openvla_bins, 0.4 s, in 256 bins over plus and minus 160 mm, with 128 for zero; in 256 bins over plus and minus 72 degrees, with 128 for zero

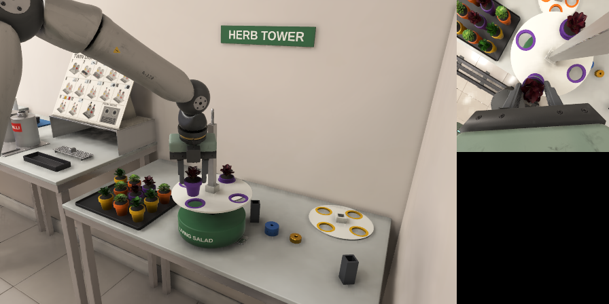R -91 66 826, -6 84 54, 99 -2 14, 46. Base. Camera 560, 2 -94 -35

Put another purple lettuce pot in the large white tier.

131 134 127 128 128 128 94 128 128 128
